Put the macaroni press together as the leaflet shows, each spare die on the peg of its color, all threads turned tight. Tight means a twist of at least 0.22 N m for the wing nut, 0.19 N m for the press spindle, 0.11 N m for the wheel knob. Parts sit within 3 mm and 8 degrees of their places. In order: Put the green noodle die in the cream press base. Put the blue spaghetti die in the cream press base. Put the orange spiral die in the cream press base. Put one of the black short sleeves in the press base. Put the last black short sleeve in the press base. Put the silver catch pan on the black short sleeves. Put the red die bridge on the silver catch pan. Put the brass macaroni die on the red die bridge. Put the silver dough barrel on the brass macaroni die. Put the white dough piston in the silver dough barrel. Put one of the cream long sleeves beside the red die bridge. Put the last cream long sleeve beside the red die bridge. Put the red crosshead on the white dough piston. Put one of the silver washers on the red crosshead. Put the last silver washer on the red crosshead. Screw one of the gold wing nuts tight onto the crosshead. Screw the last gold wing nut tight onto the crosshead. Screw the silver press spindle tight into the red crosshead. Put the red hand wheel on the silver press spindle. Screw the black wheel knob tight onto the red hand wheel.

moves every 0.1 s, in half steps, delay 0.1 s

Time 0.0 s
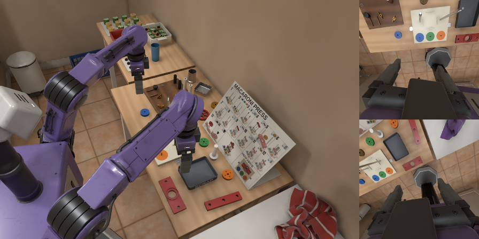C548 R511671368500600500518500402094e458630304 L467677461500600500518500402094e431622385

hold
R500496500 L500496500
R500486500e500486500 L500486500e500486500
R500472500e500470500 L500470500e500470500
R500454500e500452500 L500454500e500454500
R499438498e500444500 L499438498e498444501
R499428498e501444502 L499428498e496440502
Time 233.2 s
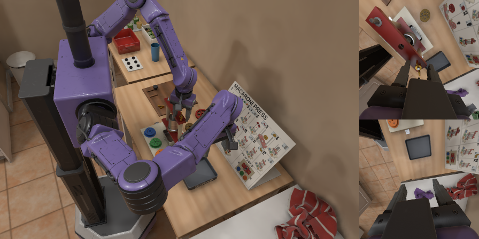C548 R540685385499600500590501544070e488628320 L513706443500600500592500462046e469601495

hold
L498498501500508500460
L500500500500548500460
L500500500500592500472e525528544
L500500500500632500500
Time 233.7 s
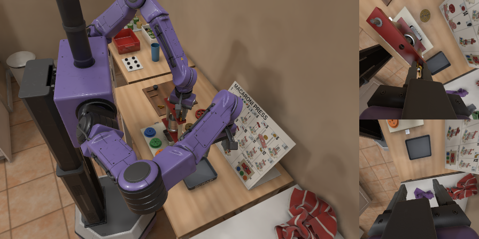C548 R540685385499600500590501544070e488628320 L513705443500600500592500461015e469601495

L500500500500650500500e538552566
L500500500500656500500
L500500500500658500500e536562560
L500500500501658502500
L498500501501658502500e530566550
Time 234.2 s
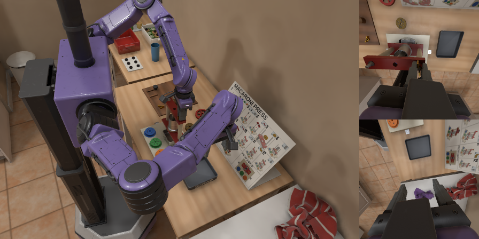C548 R541685385499600500590501544070e488628320 L513706443500600500520500402014e476610506

L498500501501658502500
L498500501501658502500e524568542
L499500503501658502500
L499500503501658502500e519568533
L499500503500658500500
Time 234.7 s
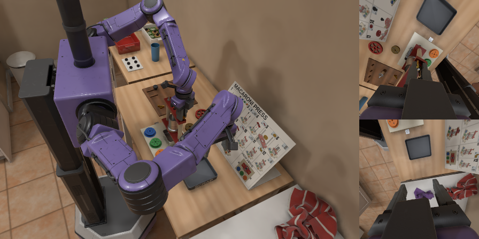C548 R540685385499600500590501544070e488628320 L513706442500600501425501434014e481622515

L499500503500658500500e515570528
L500500504500658500500
L500500504500658500500e509564522
L500500504500658500500e507562519
L502500504500654500500
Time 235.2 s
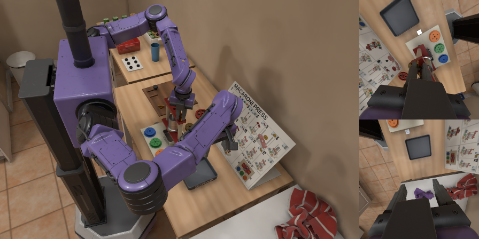C548 R540685385499600500590501544070e488628320 L512706442500600501405500532014e483634520

L502500504500636500500e505556511
L502500504500616500500
L504500503500598500500
L504500503500590500500e501538506
L504500503500586500500
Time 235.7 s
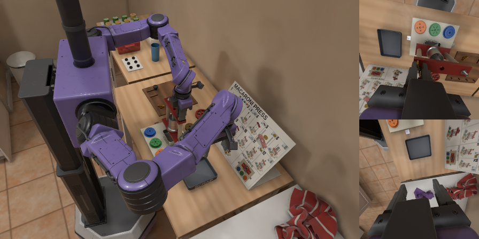C548 R540684385499600500590500544070e488628320 L512706443500600500465500594014e484644522

L504500503500586500500
L504500503500586500500e500534504
L504500503500586500500
L504500503500586500500
L505500502500586500500e498538501
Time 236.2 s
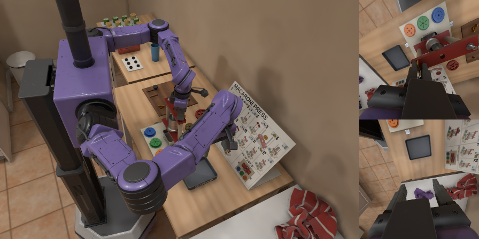C548 R540684385499600500590500544070e488628320 L512706443500600500516500599014e485651522

L505500502500586500500
L504500500500584500500
L504500500500584500500e500534496
L504500500500586500500
L504500500500586500500
